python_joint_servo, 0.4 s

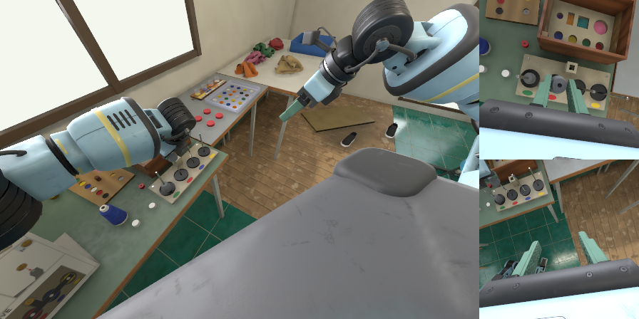R joints 103 86 -59 131 -87 81 21, 411 -352 1121, 46 19 -87, 41 -91 2, 67. L joints 110 -3 -100 68 -116 87 104, 597 -18 955, 43 25 -87, 50 -87 0, 28. Torso joints 455. Base. Head -30 50. Camera 151 -39 1366, 56 -32 -77, -50 -87 0
right.servo_j([1.794, 1.505, -1.030, 2.280, -1.512, 1.408, 0.371])
right.gripper.move(0.067)
left.servo_j([1.925, -0.051, -1.750, 1.186, -2.024, 1.516, 1.813])
left.gripper.move(0.028)
torso.move(0.455)
base.move(0.000, 0.000, 0.000)
head.move(-0.525, 0.873)

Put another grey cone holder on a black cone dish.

left.servo_j([1.824, -0.077, -1.806, 1.118, -2.090, 1.434, 1.833])
left.gripper.move(0.000)
